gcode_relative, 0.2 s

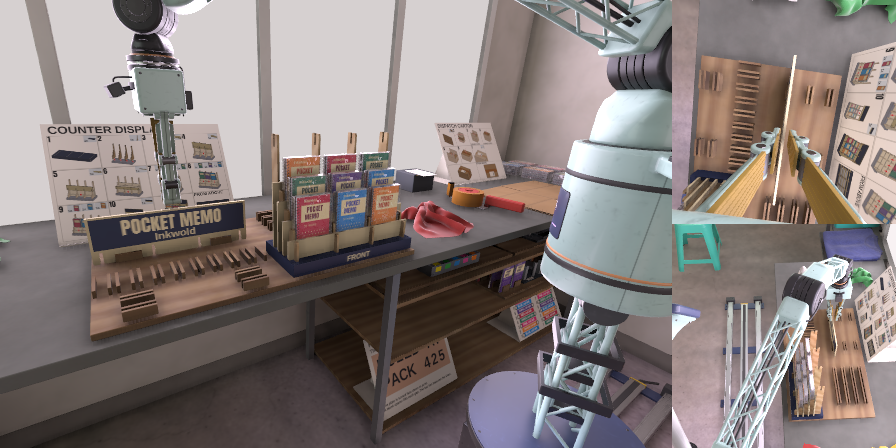R 902 526 150, 0 -1 -100, 87 -49 1, 16. Base. Camera 258 1009 354, 42 -84 -34, -89 -46 4

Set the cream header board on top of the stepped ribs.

G91 G1 X0.2 Y-0.9 Z-16.9 A0.5 B0.3 C0.0 S15.8
